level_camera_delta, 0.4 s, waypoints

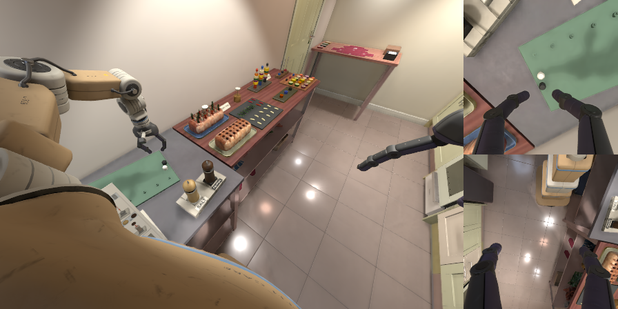R 325 240 148, 0 100 0, -87 0 50, 126, tips 0 -74 146, 0 74 147. L -352 520 493, -1 100 -1, -96 -1 -29, 37, tips 0 27 146, 0 -27 147. Base. Head 30 48. Camera 678, 0 75 67, 100 0 0

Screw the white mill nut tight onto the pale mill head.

R500500500500500500500 L498623501502499499501i500500500 B500500500
